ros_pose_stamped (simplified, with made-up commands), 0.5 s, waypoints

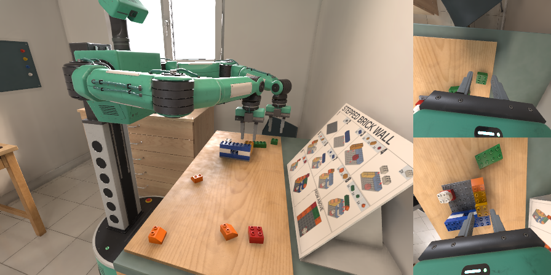R 628 -15 101, 0 0 -100, 100 -4 0, 38. L 742 191 73, 0 -1 -100, 99 -12 0, 44. Base. Camera 690 -795 406, -28 89 -37, 96 30 -1
right_pose: {position: {x: 0.6279, y: -0.0150, z: 0.1006}, orientation: {x: 0.721, y: 0.693, z: 0.001, w: 0.001}}
right_gripper: {position: 0.0375}
left_pose: {position: {x: 0.7424, y: 0.1913, z: 0.0730}, orientation: {x: 0.747, y: 0.665, z: -0.003, w: 0.003}}
left_gripper: {position: 0.0435}
base: {forward: 0.0000, left: 0.0000, turn_left: 0.000}

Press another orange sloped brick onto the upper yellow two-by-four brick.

right_pose: {position: {x: 0.6296, y: -0.1891, z: 0.1120}, orientation: {x: 0.825, y: 0.565, z: 0.002, w: 0.002}}
right_gripper: {position: 0.0435}
left_pose: {position: {x: 0.7422, y: 0.1911, z: 0.0729}, orientation: {x: 0.747, y: 0.665, z: -0.003, w: 0.002}}
base: {forward: -0.0001, left: -0.0001, turn_left: 0.000}
